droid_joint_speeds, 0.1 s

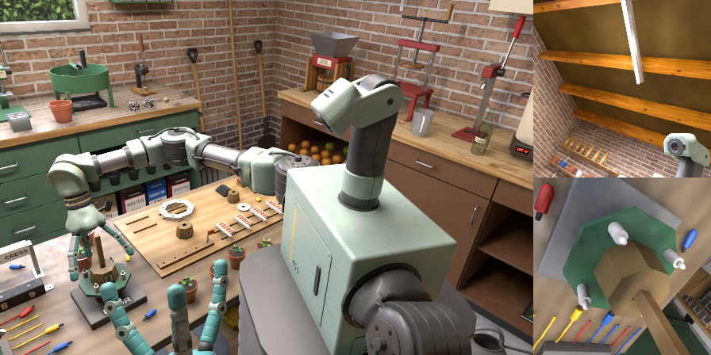R joints 85 55 -92 69 -105 107 42, 515 -386 128, -17 30 -94, -43 84 34, 142, tips 0 -82 147, 71 41 147, -71 41 147. L joints 15 22 -10 135 -30 34 -89, 340 115 475, 5 -56 82, -6 82 57, 142, tips 0 82 147, 71 -41 147, -71 -41 147. Torso joints 400. Base. Camera 340 469 813, -27 -84 -48, -96 28 5

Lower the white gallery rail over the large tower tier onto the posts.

[0.52, 0.01, -0.11, 0.02, -0.11, 0.54, -0.15, 0.00, 0.000, 0.000, 0.000, 0.000, 0.000, 0.000, 0.000, 0.000, 0.000, 0.00, 0.00, 0.00, 0.00, 0.00, 0.00, 0.00, 0.00, 0.000, 0.000, 0.000, 0.000, 0.000, 0.000, 0.000, 0.000, 0.000, 0.000, 0.000, 0.000, 0.00]
